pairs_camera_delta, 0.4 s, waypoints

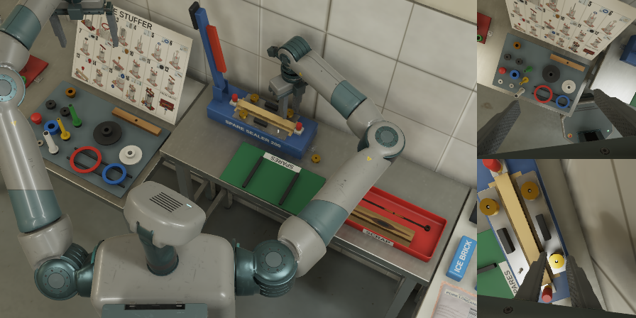R 153 -145 1915, 1 54 84, 85 -45 28, 33. L -396 -313 1690, 1 54 84, 100 -1 -1, 128. Base. Camera 2447, -2 -53 -85

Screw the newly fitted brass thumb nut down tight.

R: position x=-1 y=+0 z=+0 rotation rx=+0.2 ry=+2.6 rz=+4.1 | L: position x=+0 y=+0 z=+0 rotation rx=+0.1 ry=+0.0 rz=+0.0 | base forward=+0 left=+0 turn_left=+0.0
